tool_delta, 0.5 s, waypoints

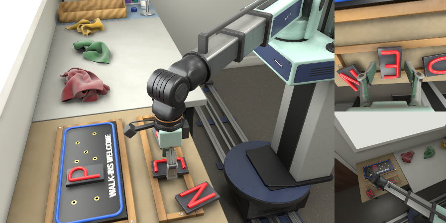R -3 568 567, 0 100 -1, -16 1 99, 70. Camera 1398, -1 58 82, 100 1 0

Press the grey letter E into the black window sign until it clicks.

R500500503500500500472
